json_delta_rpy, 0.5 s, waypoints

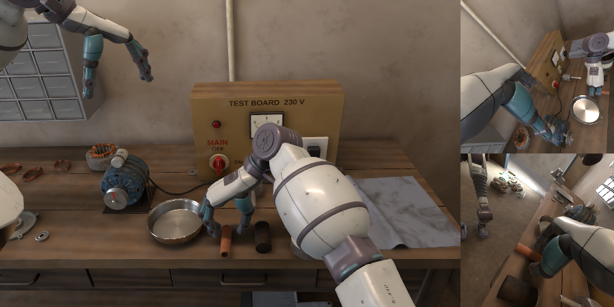R 635 160 840, 0 -1 -100, -71 71 0, 40, tips 21 28 153, 30 88 155, 6 88 154. L 549 407 1178, 0 0 -100, -100 0 0, 119, tips 22 14 152, 30 -130 154, 6 -130 154. Camera 247 -300 1433, 56 63 -53, 73 -68 -4

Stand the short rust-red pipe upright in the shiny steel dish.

{"right": {"position": {"x": 1.4, "y": -1.2, "z": -24.3}, "rotation": {"roll": 0.0, "pitch": -0.1, "yaw": 0.0}, "thumb": {"thumb_x": 0.0, "thumb_y": -0.5, "thumb_z": 0.4}, "index": {"index_x": 0.0, "index_y": -0.6, "index_z": 0.2}, "middle": {"middle_x": 0.0, "middle_y": -0.1, "middle_z": 0.0}}, "left": {"position": {"x": -0.1, "y": -0.1, "z": 0.1}}}
